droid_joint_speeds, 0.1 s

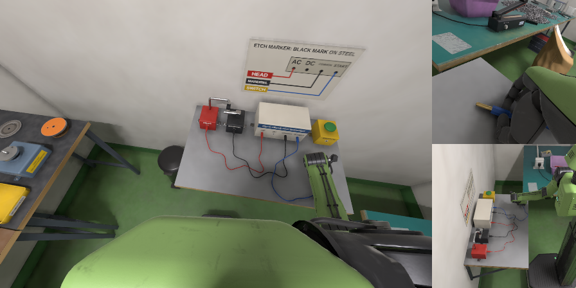R joints 2 27 75 -106 162, 303 -463 -3, 11 -27 -96, -96 -28 -3, 1, tips 18 34 106, 19 56 108, 6 44 64, -10 42 57. Torso joints 876. Base. Camera 116 3 763, 48 2 -87, 4 -100 0

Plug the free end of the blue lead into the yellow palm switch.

[-0.03, 0.04, 0.15, -0.13, -0.01, 1.00, 0.000, 0.000, 0.000, 0.000, 0.000, 0.000, 0.000, 0.005, -0.010, 0.000, 0.000, 0.000, 0.000, 0.000, 0.000, 0.00]
